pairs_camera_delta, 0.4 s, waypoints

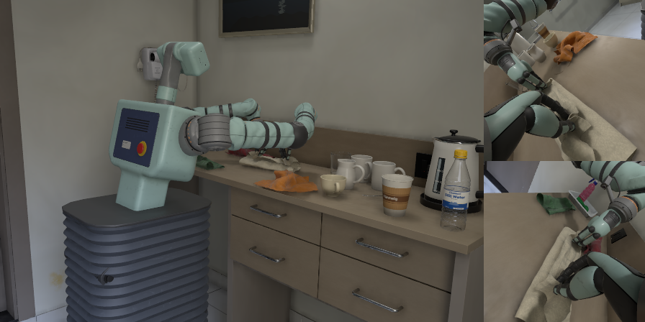R 185 -14 1895, 4 99 11, -66 -6 75, 0, tips 13 36 105, 17 49 105, 3 44 106. L 72 -33 1989, -15 96 24, -71 -27 65, 0, tips 15 -38 104, 18 -50 105, 3 -40 106. Base. Camera 1259, 2 -98 -20

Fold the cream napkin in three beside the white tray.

R: position x=+13 y=-16 z=+10 rotation rx=+3.0 ry=-0.2 rz=-1.4 thumb thumb_x=+2 thumb_y=+16 thumb_z=-7 index index_x=+0 index_y=-8 index_z=-4 middle middle_x=+1 middle_y=-8 middle_z=-4 | L: position x=+11 y=-16 z=+9 rotation rx=+0.1 ry=+1.3 rz=-3.7 thumb thumb_x=-1 thumb_y=-15 thumb_z=-6 index index_x=+0 index_y=+9 index_z=-3 middle middle_x=+1 middle_y=+5 middle_z=-3 | base forward=+0 left=+0 turn_left=+0.0
